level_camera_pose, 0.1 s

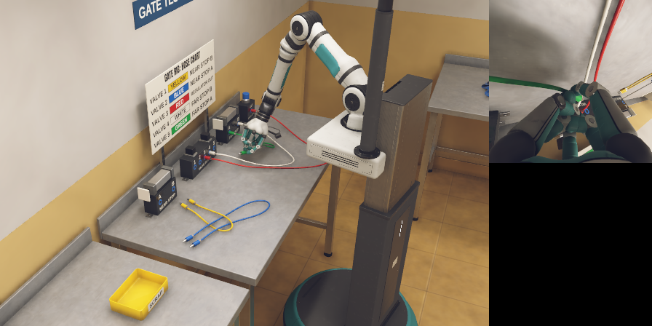R 8 1227 2145, -43 84 -34, -67 -54 -51, 23, tips 0 24 108, 10 -1 145, -16 -19 79, 5 -9 126, -9 -1 145. Base. Camera 2131, 0 52 86, 100 0 0
R502807786457584466433446449023t500500500i500500500m500500500r500500500l500500500 B500500500

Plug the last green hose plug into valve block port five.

R499806786453584474426446460031t500504492i485501491m504502514r508491484l515501491
